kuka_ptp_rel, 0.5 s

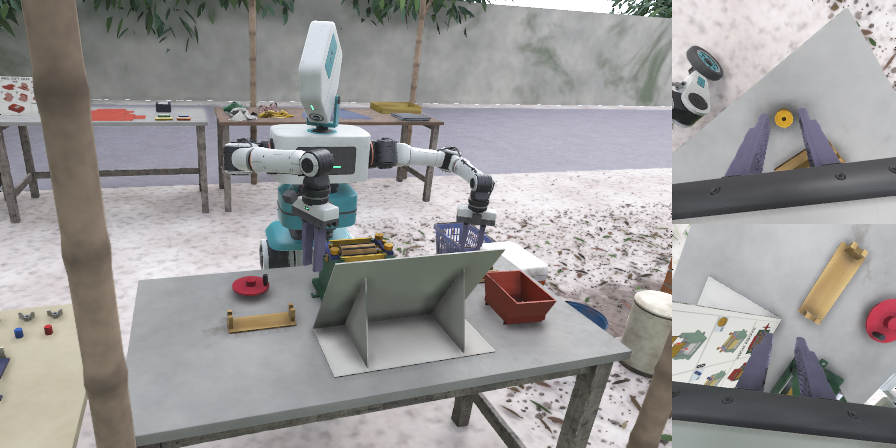R joints 103 14 -92 49 -82 100 101, 599 -140 196, 0 0 -100, -91 -42 0, 32. L joints 115 109 -117 116 81 -90 -19, 275 512 28, -1 0 -100, 47 88 0, 41. Torso joints 289. Base. Camera 1664 -391 748, -89 26 -37, 26 97 5

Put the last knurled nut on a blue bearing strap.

R: PTP_REL {A1 -0.07, A2 0.06, A3 -0.02, A4 0.14, A5 -0.02, A6 -0.09, A7 0.07}
R: GRIP(31.0)
L: PTP_REL {A1 -0.01, A2 0.32, A3 -1.94, A4 0.07, A5 -1.06, A6 1.90, A7 0.07}
SET_torso({t1 0.9})
